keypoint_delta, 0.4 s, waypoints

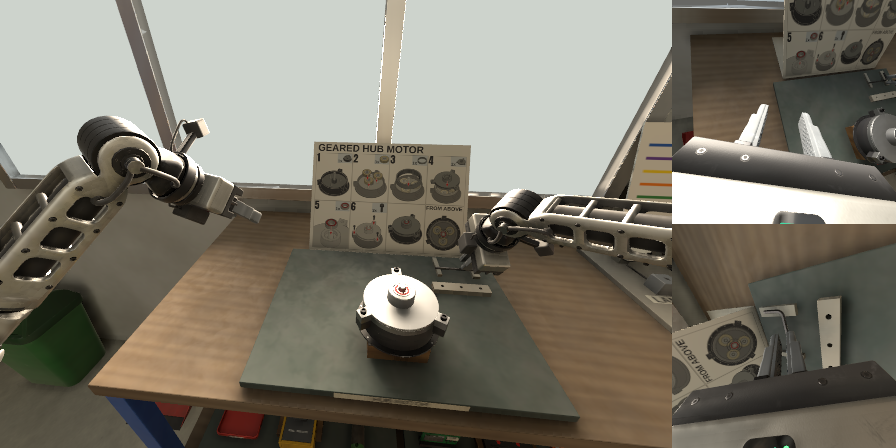R 297 379 474, 5 87 50, -8 50 -86, 9. L -169 227 425, 34 71 62, 88 0 -48, 44. Base. Camera 442, 0 51 86, 100 0 0

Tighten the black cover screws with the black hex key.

R505528509500496507499501499 L500500500 B500500500
